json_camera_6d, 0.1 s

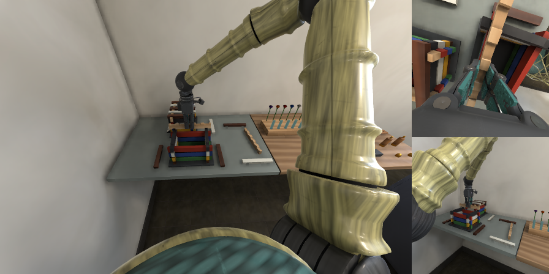R -90 -69 757, 0 75 66, 4 66 -75, 16. Base. Head -26 41. Camera 622, 0 -75 -66
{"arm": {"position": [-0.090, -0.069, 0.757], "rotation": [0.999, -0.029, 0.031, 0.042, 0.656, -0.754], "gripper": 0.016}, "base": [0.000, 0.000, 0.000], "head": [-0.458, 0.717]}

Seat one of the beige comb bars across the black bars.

{"arm": {"position": [-0.090, -0.067, 0.760], "rotation": [0.999, -0.030, 0.031, 0.043, 0.656, -0.754], "gripper": 0.009}, "base": [0.000, 0.000, 0.000], "head": [-0.457, 0.717]}
